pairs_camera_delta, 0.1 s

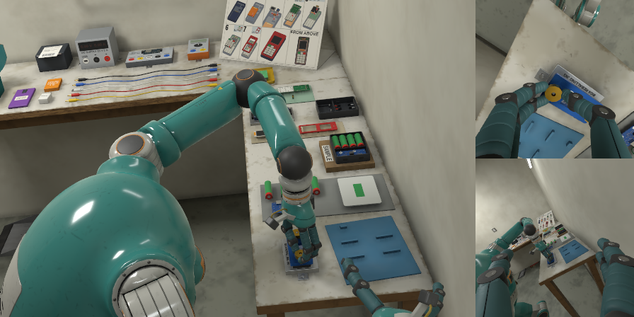R 242 192 1008, 8 -47 88, 94 33 9, 126, tips 0 -75 146, 12 74 147, -12 74 147. L 141 209 1448, 10 86 51, -54 -38 75, 17, tips 0 18 145, 12 -18 147, -12 -16 146. Base. Camera 995, -11 -85 -52

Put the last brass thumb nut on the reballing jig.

R: position x=+0 y=+0 z=+0 | L: position x=-1 y=+1 z=+1 rotation rx=-0.1 ry=-0.4 rz=-0.2 grip=-15 thumb thumb_x=+0 thumb_y=-2 thumb_z=+0 index index_x=+0 index_y=+2 index_z=+0 middle middle_x=+0 middle_y=+1 middle_z=+0 | base forward=+0 left=+0 turn_left=+0.0
